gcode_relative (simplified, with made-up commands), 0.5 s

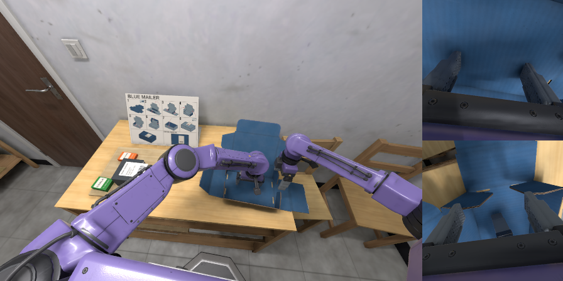R 511 -243 99, -11 0 -99, -99 -1 11, 94. L 504 -113 16, 8 0 -100, 0 100 0, 94. Base. Head 9 48. Camera 123 13 730, 66 10 -74, 16 -99 0

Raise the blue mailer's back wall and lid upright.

T1 G91 G1 X-12.7 Y0.1 Z-9.8 A0.2 B-3.5 C0.2 S93.9
T2 G91 G1 X0.0 Y0.0 Z0.0 A-0.1 B0.0 C-0.1 S94.0
M100 (base) -0.1 0.0 -0.1
